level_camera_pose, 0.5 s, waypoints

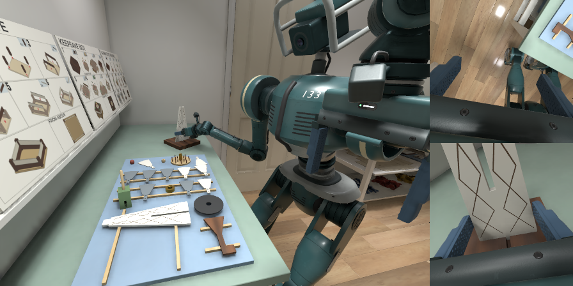R -181 353 1142, -70 32 64, 67 0 74, 86. L 192 137 233, 0 100 0, -48 0 88, 110. Base. Camera 1209, 1 34 94, 100 -4 0
R455588535430532564567500574086 L548534308500600500452500588110 B500500500

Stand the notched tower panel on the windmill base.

R455589535430532564567499574076
